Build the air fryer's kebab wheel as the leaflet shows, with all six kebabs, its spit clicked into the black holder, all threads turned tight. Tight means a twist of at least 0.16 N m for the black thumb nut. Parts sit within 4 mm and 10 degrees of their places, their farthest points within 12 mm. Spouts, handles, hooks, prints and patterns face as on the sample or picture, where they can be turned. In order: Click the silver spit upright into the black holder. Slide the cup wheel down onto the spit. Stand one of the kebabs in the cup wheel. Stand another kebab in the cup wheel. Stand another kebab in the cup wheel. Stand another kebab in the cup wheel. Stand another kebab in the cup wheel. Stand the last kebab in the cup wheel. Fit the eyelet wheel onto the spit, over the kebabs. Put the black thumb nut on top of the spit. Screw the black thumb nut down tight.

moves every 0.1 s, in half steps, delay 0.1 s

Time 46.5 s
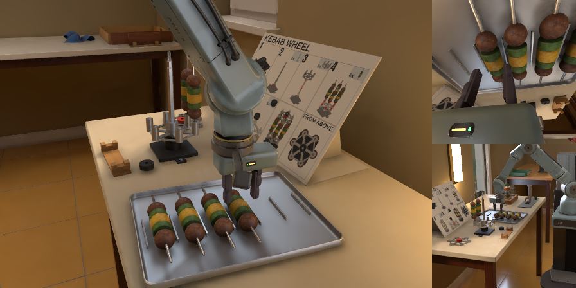C525 R506589376500600499406499467041e460473355

R502526499
R500512500
hold
R500500500
R500500500500500500460
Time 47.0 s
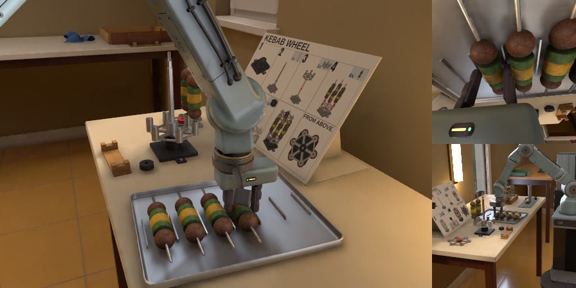C525 R507595376500600499405499467041e463477356

hold
hold
hold
hold
hold
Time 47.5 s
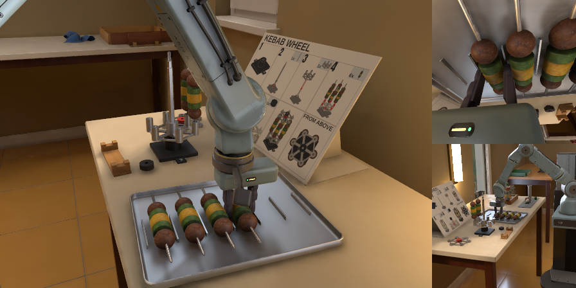C525 R507595376500600499405499467032e463477356

hold
hold
R501482502
R499464503499498498500
R496448508492490490500
R492442514483482483500
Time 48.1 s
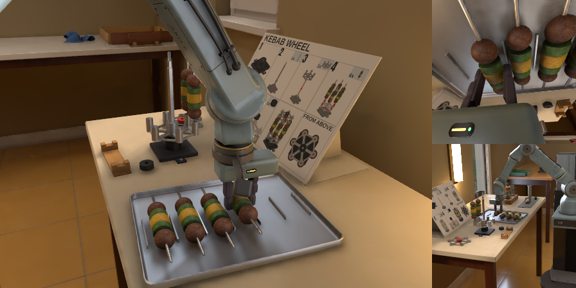C525 R507590376501600498406500466032e461475356

R487442522476476475500
R484444527472472470500
R482446532470472466500
R480450533472472466500e390506554
R477452536472472466500
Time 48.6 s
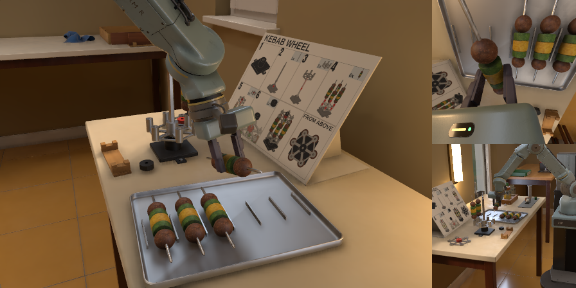C525 R503574383530593479419513443032e438470365

R477456541473472463500
R477460543473472463500
R474462546473472463500
R473464548475472462500
R472468551478472463500
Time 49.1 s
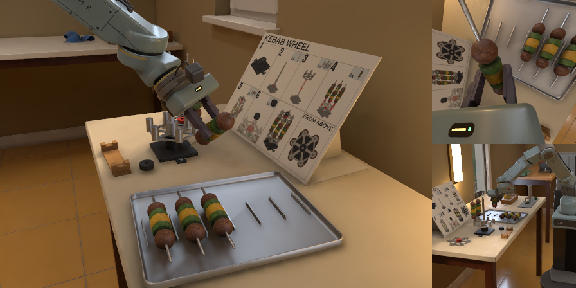C525 R497563395565570471443520420032e408476378

R473470553478472463500
R472472555479472461500
R470476558479470461500
R468480559480470463500
R470482562480468463500
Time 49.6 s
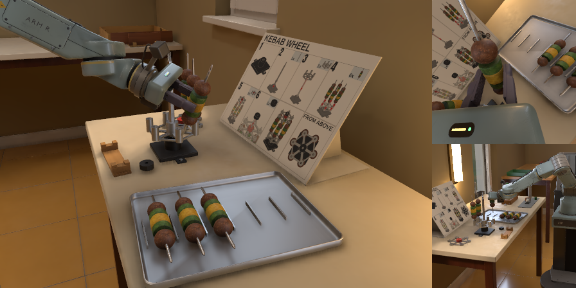C525 R489555410591537482475517405032e380495386

R469484565480468463500
R468486563481468466500e428624508
R470490558483470470500e439620501
R475494548486476475500e459596498
R486498531492484484500
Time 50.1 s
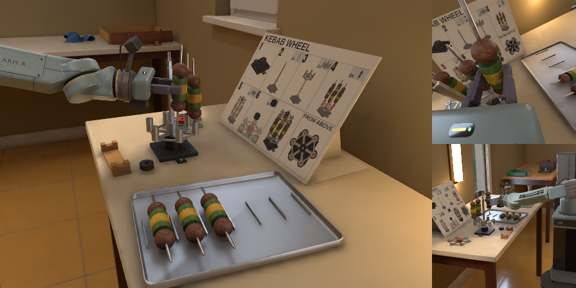C525 R480551427600506507507502400032e359525389

R494498513495492491500
hold
R500500500
hold
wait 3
R502510499502500499500
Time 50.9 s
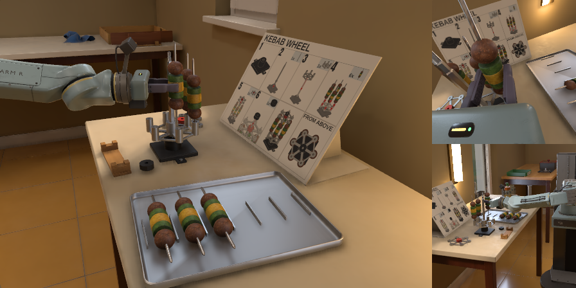C525 R479551430599500512512498401032e356534388

R504520500501502497500
R504530500501502497500
R503534501
R500532500
R502528499
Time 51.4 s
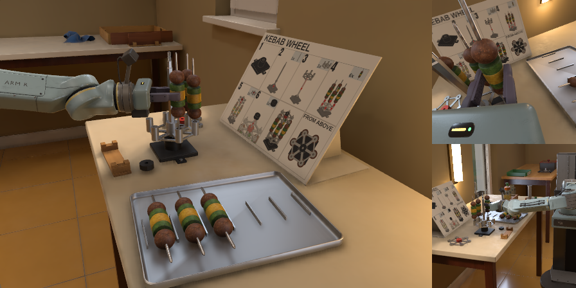C525 R480557430599499511511499401032e357540389

R502518499
R500506500500500500510
R500500500500500500508
hold
hold
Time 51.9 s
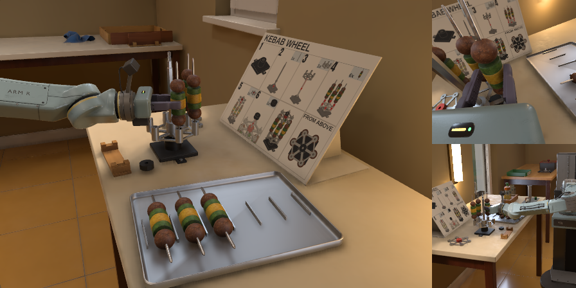C525 R480561430599499511511500401041e357543390

hold
hold
R482500498
R463502492501502502500
R449506483505506509500
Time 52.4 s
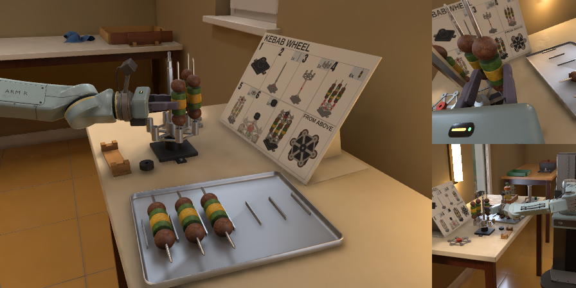C525 R477561430599499511511500401041e356543389

R449510472511514517500
R456516461517522528500
R470520454521528535500
R487522449522530537500
R502524448523530538500
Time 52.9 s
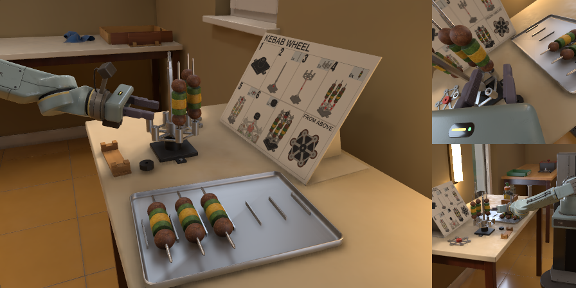C525 R466565420598521495492514401041e353521383

R516524445525528540500
R525522446525528538500
R531522446522528537500
R537522446523528538500
R540522447525528538500
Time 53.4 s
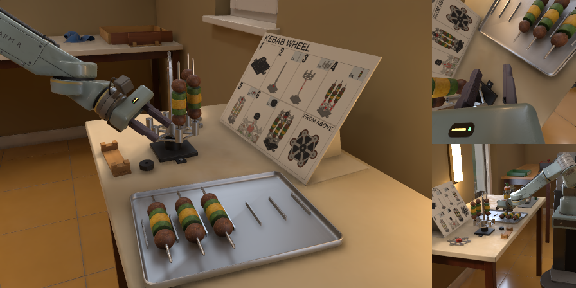C525 R472571405580556479459526413041e372495383

R544520445525528538500
R543520448522526537500
R544518445523528538500e630438465
R543518448525528538500e626450460
R543516448525528538500e624458454
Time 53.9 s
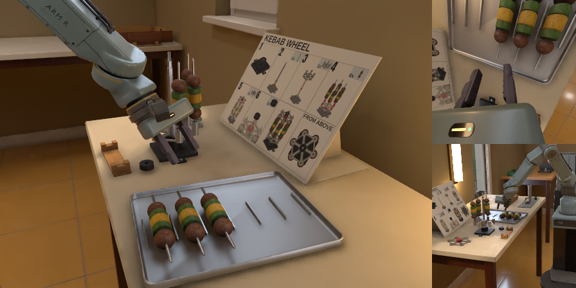C525 R483577390548585478429524434041e405475376

R541516449525526538500e618468450
R538516452524526536500e612476446
R534514453524526536500e605484444
R531512457523524534500e590492449
R522508468518518525500e566498460
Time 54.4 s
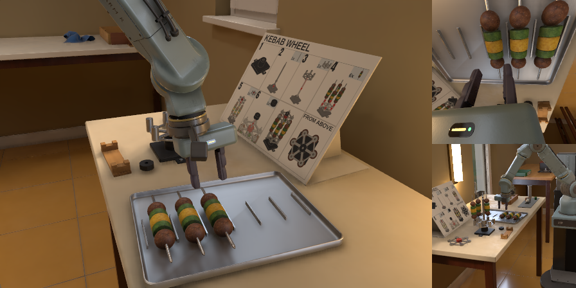C525 R493582377512599491409507459041e436467363

R514504480513512517500e546498470
R507502489505508509500
hold
R500502500500500500500
hold
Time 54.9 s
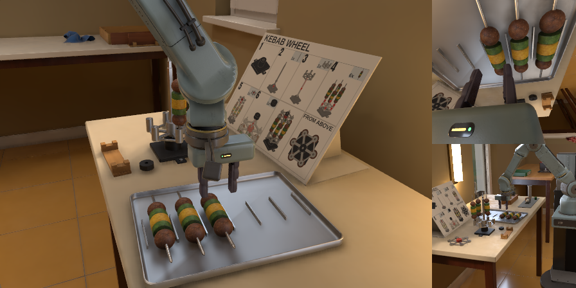C525 R496583373500600498406500467041e447467357

hold
hold
hold
R499516498
R499532496
R499544498
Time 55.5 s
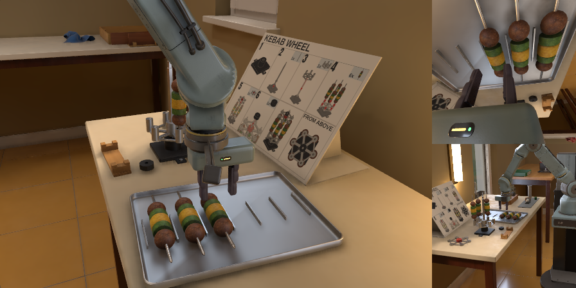C525 R496585372501600498406500467041e448468357

R500544500
R502538499
R500528500
R500514500
hold
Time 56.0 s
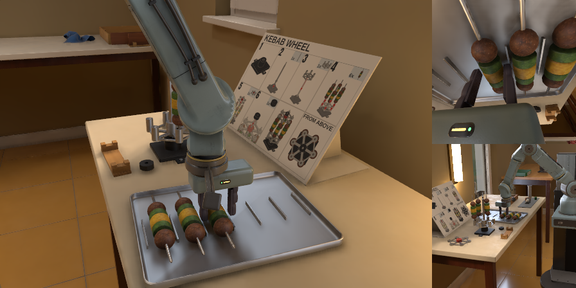C525 R496595372500600498406500467041e454473360

hold
R500498500500500500460
hold
hold
hold
hold
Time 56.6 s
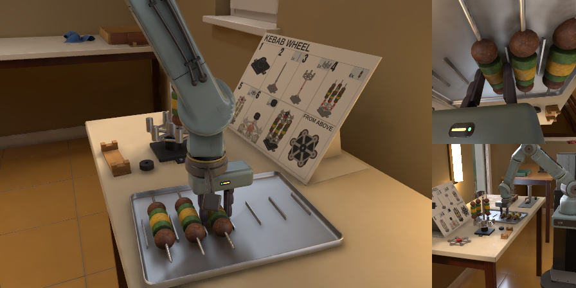C525 R496595372500600499406500467033e454474360

hold
hold
hold
R500482500
R499460503497500499500
R488436507486496492500e437470504
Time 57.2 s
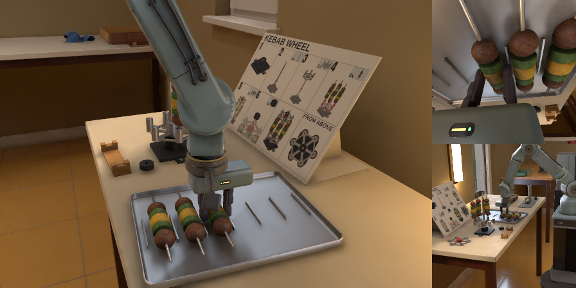C525 R496594372500600498406500467032e453473360

R475422514472490487500e412468511
R462422523463488482500e402474517
R453424528457486477500e401480520
R446428537454486474500e406490522
R442434545455486472500e407504530
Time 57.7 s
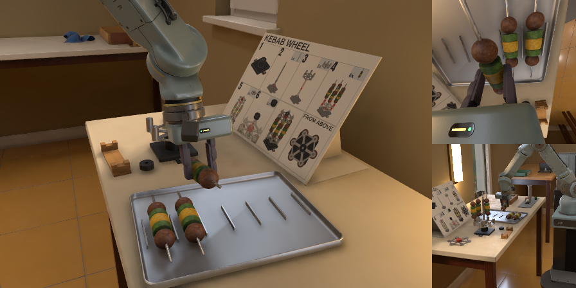C525 R488574377515595474409503458032e431465362

R437442555455486472500
R436448562455486470500
R442456568455484470500
R446462573455484470500
R450470578457484469500
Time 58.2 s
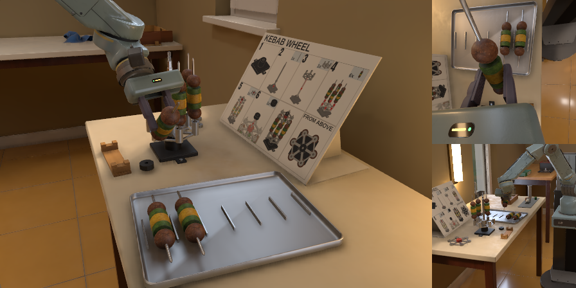C525 R472558392544569443418507444032e406472373

R458476582457484469500
R467480589456482467500
R477486594458482467500
R485492593461482470500
R496496587462482473500
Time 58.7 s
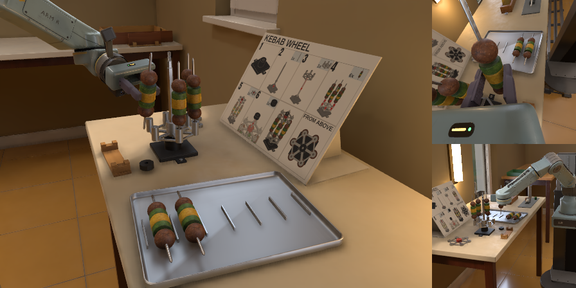C525 R462551416569526433430505429032e389496390

R500498568470486477500
R502500546479490484500
R502500523
R503502507497498497500
hold
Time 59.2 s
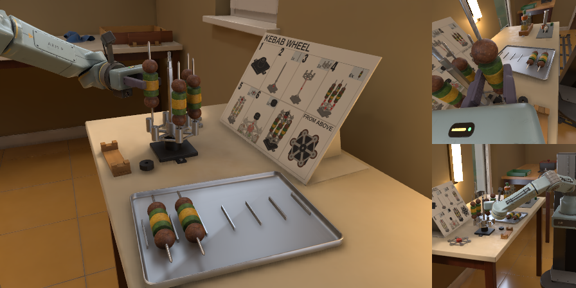C525 R461551432579499438438499421032e386517397

R500500500
hold
hold
hold
R500510500
R500522500
